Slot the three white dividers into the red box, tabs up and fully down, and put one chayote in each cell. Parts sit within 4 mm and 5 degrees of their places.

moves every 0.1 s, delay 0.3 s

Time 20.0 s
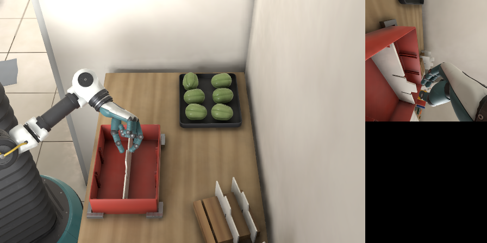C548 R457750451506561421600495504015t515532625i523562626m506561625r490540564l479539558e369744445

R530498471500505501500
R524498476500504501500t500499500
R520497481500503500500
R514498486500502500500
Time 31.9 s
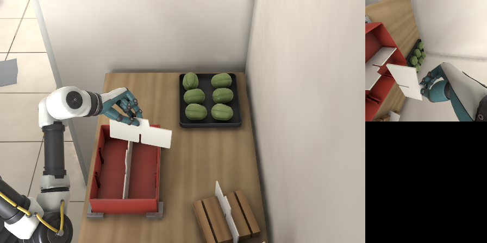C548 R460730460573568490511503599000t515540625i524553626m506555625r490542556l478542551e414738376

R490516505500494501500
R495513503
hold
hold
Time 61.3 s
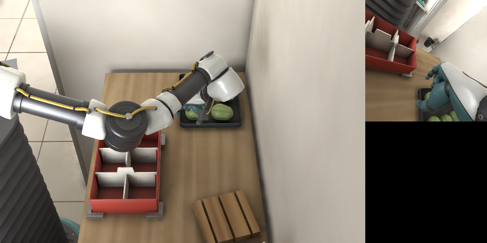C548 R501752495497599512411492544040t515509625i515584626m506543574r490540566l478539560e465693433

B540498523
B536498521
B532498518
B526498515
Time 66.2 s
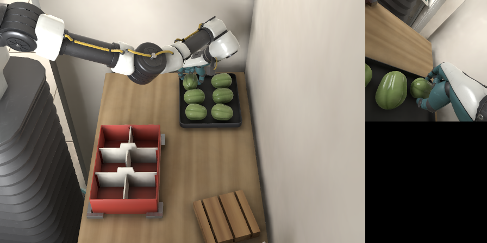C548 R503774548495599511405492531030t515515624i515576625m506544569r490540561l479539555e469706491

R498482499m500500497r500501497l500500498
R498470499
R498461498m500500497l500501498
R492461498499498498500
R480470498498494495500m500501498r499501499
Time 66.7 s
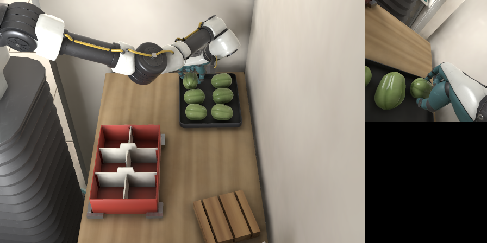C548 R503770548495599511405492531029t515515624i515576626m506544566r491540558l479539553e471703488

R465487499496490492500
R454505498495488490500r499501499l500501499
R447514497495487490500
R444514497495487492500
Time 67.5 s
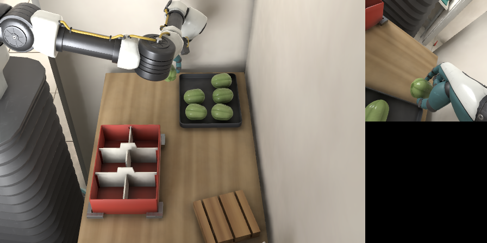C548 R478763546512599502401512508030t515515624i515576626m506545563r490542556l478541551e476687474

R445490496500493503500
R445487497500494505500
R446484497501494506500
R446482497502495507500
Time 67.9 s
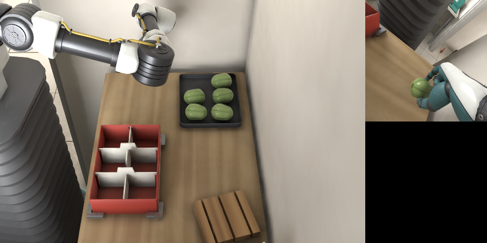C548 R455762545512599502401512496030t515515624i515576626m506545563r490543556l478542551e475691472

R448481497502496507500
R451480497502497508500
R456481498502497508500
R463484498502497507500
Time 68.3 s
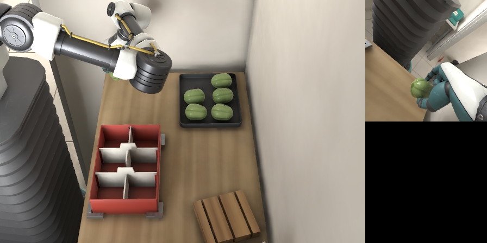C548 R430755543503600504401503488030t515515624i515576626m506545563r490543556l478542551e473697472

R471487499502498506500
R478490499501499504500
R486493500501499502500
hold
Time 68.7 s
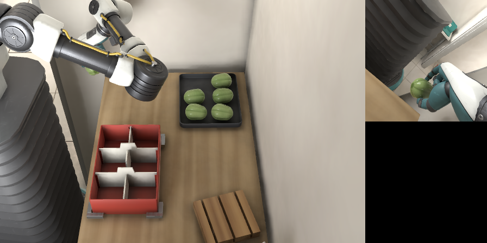C548 R416749542494600507401495484030t515515624i515576626m506545563r490543556l478542551e470705473

R497499501500500501500
hold
R499499501
hold
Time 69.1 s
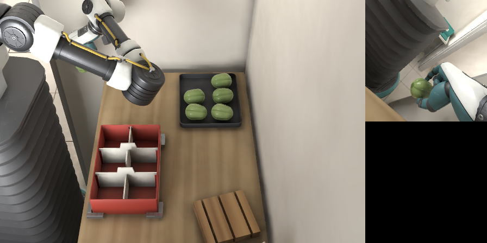C548 R411747542490599508402492483030t515515624i515576626m506545563r490543556l478542551e468707473

hold
hold
hold
R499499502
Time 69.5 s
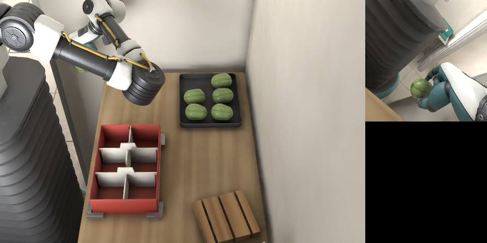C548 R411747542490599508402491483030t515515624i515576626m506545563r490543556l478542551e469707473

R499500502
hold
hold
hold
B500500498
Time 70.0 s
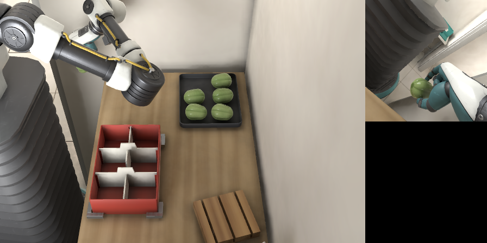C548 R411748542490599508402491483030t515515624i515576626m506545563r490543556l478542551e468708473

B499500491
B498500480
B497501469
R498498500 B497501459
B496501451
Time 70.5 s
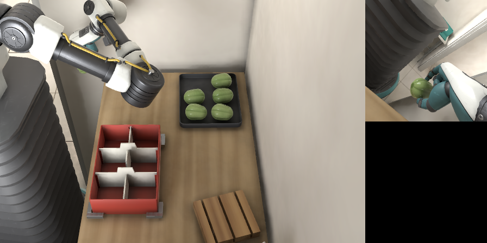C548 R413748541490599508401491486030t515515624i515576626m506545563r490543556l478542551e468708469

B495501443
B494501436
B494502429
B494502425
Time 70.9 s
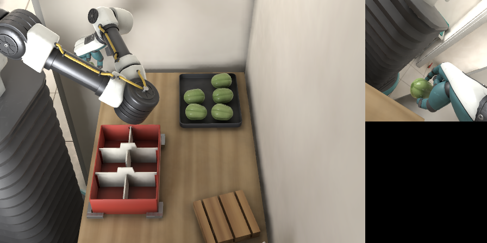C548 R420747527492599510400491502030t515515624i515576626m506545563r490543556l478542551e463709451

B494502422
B493502420
B493502421
B493501421
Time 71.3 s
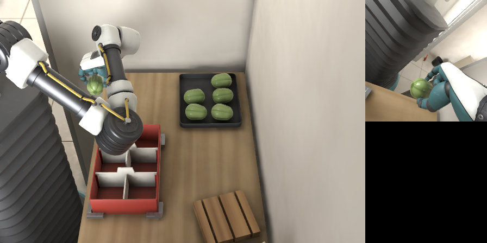C548 R427747508494599512404491525030t515515624i515576626m506545563r490543556l478542551e452709424

B494501423
B494502428
Rt502513498 B494502433
B495501439
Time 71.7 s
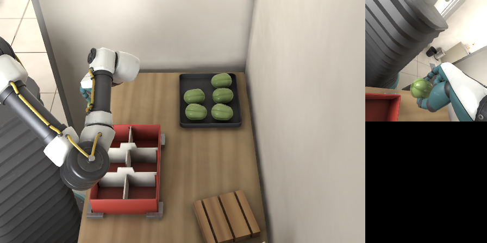C548 R430747489497599513411491545030t515515624i515576626m506545563r490543556l478542551e434708399

B496501447
B496501457
R501500502499500500500 B497501465
B498500476
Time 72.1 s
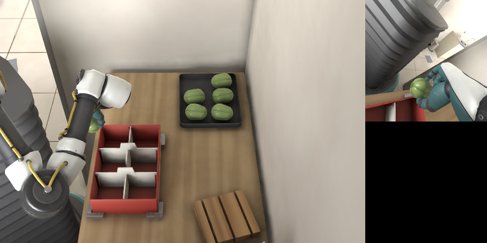C548 R428747470499599513422491562030t516516624i515576626m506545563r490543556l478542551e416708383

B499500486
Rt499513498
hold
hold
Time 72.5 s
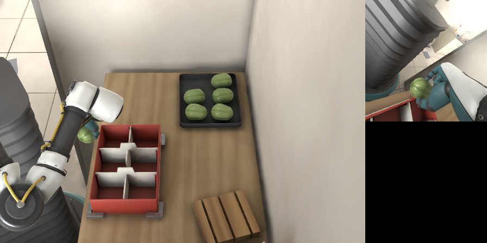C548 R427748465500599512426492566030t516516624i515576626m506545563r490543556l478542551e407709378

hold
hold
R511494498
R525490494
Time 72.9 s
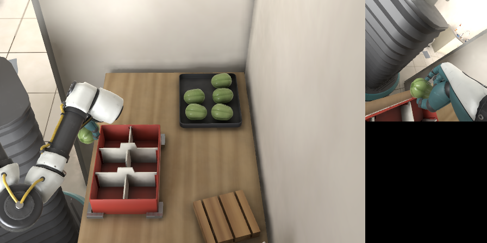C548 R427748465500599512426492567030t515516624i515576626m506545563r490543556l478542551e407709378

R538488490
R545490488501501500500
R549495485
R549500484
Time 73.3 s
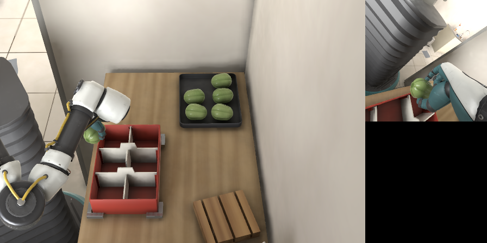C548 R436745462500599512426492566030t515516624i515576626m506545563r490543556l478542551e411706378

R546505485499500500500
R542508486
R532514489
R522518492499501499500
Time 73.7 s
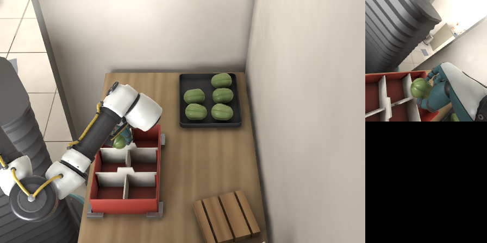C548 R456745455500599513426491567030t515516624i515576626m506545563r490543556l478542551e416711386

R510517496
R502514499
hold
R499502501
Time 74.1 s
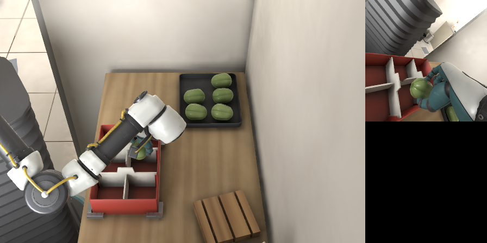C548 R466752451500599513427491568030t515516624i515576626m506545563r490543556l478542551e418717394

hold
hold
hold
hold
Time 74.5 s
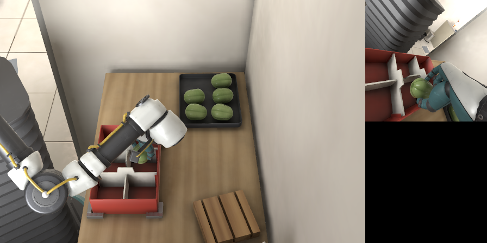C548 R466754452501599512427492568030t515516624i515576626m506545563r490543556l478542551e418718395

hold
R498497500
hold
hold
R499498500
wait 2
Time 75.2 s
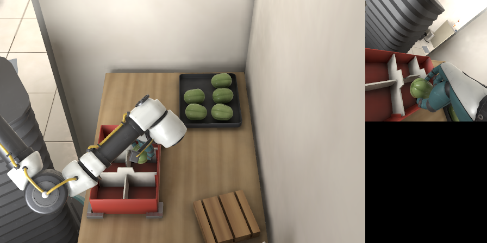C548 R466754451501599512427492568030t515516624i515576626m506545563r490543556l478542551e418718394

R499511501
R499524501
R499532502
R500530501
R499526501
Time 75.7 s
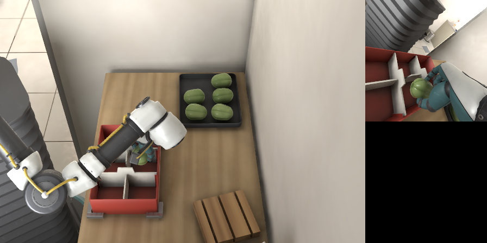C548 R466759451501599512427492568030t515516624i515576626m506545563r490543556l478542551e416721396

R499520500t501513499i501486497
R499515501
R499511500
R499506501
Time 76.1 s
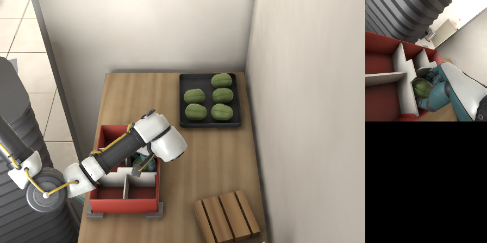C548 R466771451500599513427492568030t515515624i515576625m506545563r490543556l478542551e414726401

hold
hold
hold
Rt501507499i501493499
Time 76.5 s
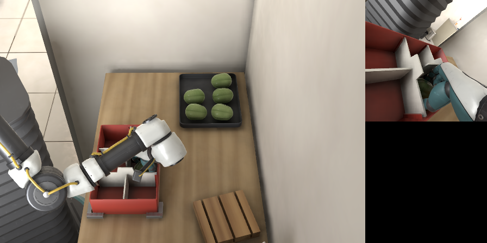C548 R466774451501599513427492568030t515515625i515575625m506545563r490543556l478542551e413728403

Rt500499500i500500501
Rt500498500i500502500
Rt500498500i500502500
hold
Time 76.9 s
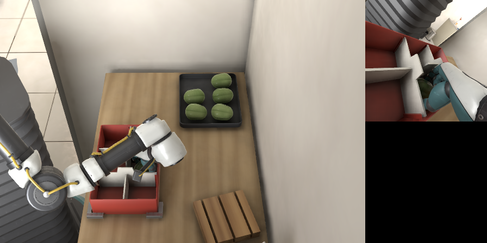C548 R466774451501599512427492568031t516514625i515576625m506545563r490543556l478542551e413728403

hold
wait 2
R499493500t500499500
R499482500
R499469501
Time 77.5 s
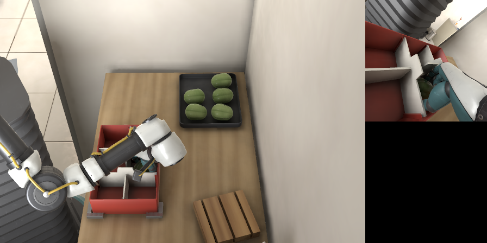C548 R466774451501599512427492568035t515512625i515578625m506545563r490543556l478542551e413728403

R499458501t500501500i500501500m500500501r500499501l500500501
R503455505500503501500t500499500i500504500m500499506r500498503l501498503
R511458513500507501500t499500500m500498507r500496505l501497504
R519469524500512501500t500498500i500505500m500498508r500498506l500499504
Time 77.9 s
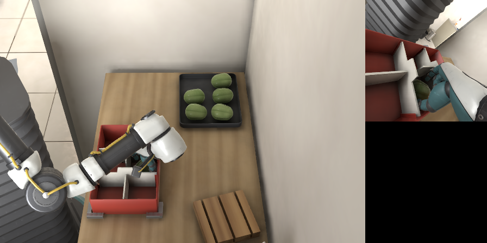C548 R466766451501599512427492568035t515511625i515578625m506545563r490543556l478542551e415723398

R526482533500517501500m500500506r500499504l500499502
R530492539501520501500t500498500m500501504r500499503l500500502
R531497541501520501500r500500502
R531499543500520500500m500500501r500500502l501500502
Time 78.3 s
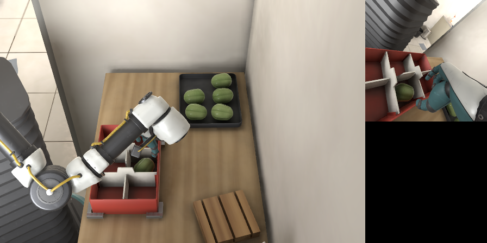C548 R472751457501599512436492576037t515511625i515583625m506542571r490540562l478540555e421721404

R531501545500520500500m500500501
R530503547500520500500r500500502l501500502
R529505549500520500500
R528506549500519499500
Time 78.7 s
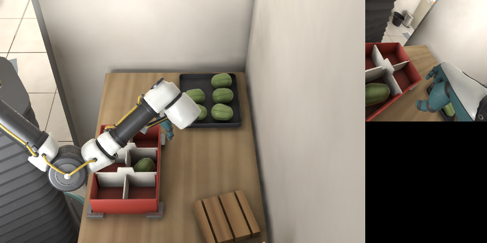C548 R485750474503599512460490591040t515509625i515584625m506543574r490540565l478539557e426726423

R526508548500518499500l500500501
R522508543500517499500
R519507538500514499500
R514506529500511499500
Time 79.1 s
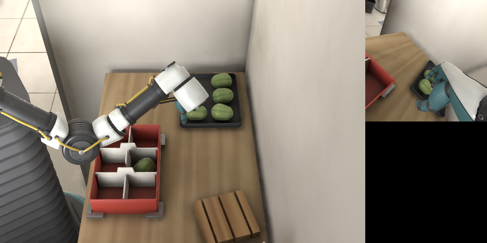C548 R498753494505599511486489598040t515509625i515584625m506543574r490540566l479539559e429725445

R510504521500508499500
R506503513500505498500
hold
hold
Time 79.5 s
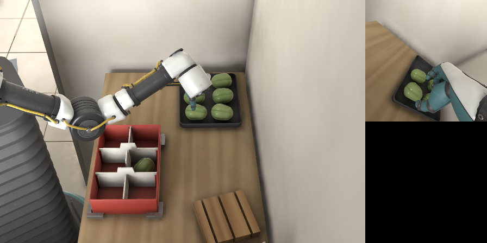C548 R506756508506599510505489599040t515509625i515584625m506543574r490540566l479539559e430721456

R498498500
hold
hold
hold
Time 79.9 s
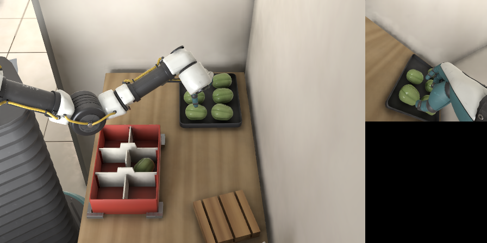C548 R507757511508599510508489599040t515509625i515584625m506543574r490540566l479539559e429721458

hold
R498499500
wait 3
R498508499500502500500
R498519499500504500500
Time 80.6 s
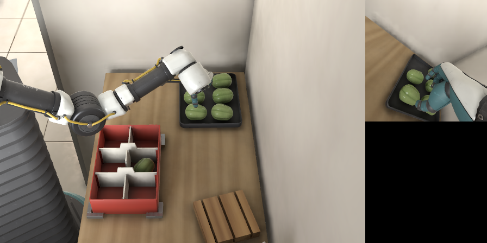C548 R507757511508599510507489599040t515509625i515584625m506543574r490540566l479539559e429721458

R497526499500505501500
R498525500
R498522500500502500500
R498519500
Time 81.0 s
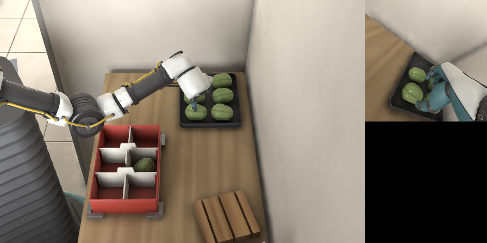C548 R507764510508599510512489599040t515509625i515584625m506543574r490540566l479539559e428723457

R498514500
R499510501
R499504501
hold
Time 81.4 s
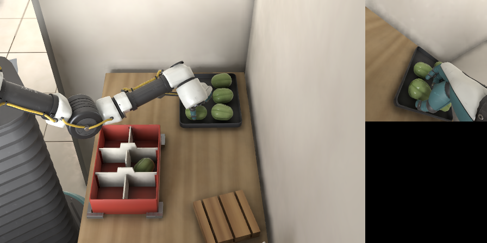C548 R506773510508599510514489598040t515509625i515584625m506543574r490540566l479539559e427724457

hold
R498498500t500511500i500488500
hold
Rt500510500i500488500
Rt500500499i500498499
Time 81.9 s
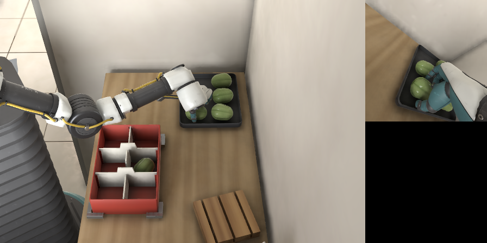C548 R507774510508599510514489598037t515511625i515582626m506543574r490540566l479539559e427724458

Rt500505499i501493499m500500498r500501498l500500499
Rt501511498i502489498m500500497r500500497l500500497
Rt501513498i502488498m500500497l501500497
Rt501515498i501486498m500500497r500500497
Rm500500497r500500497l501501498
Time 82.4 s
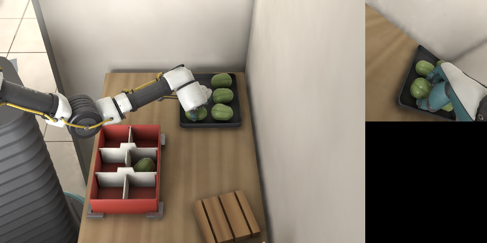C548 R506774510508599510514489598031t515514624i515576625m506544573r490540565l478539558e427724458

Rm500500497l501500498
Rm500500497r500500497l500500498
R499496500m500500497l500500498
R499487500
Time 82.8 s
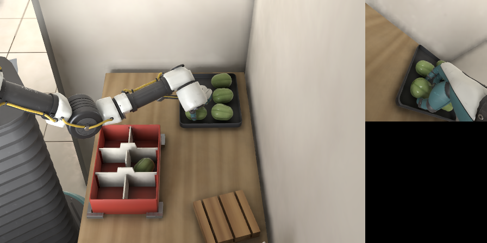C548 R506774510508599510514489598029t515516624i515575625m506544569r490540561l479540555e427724458

R499476500m500500497r500501497l500501498
R498465500
R497459498500499500500
R494455489500496500500m500501498r500501499l500501499
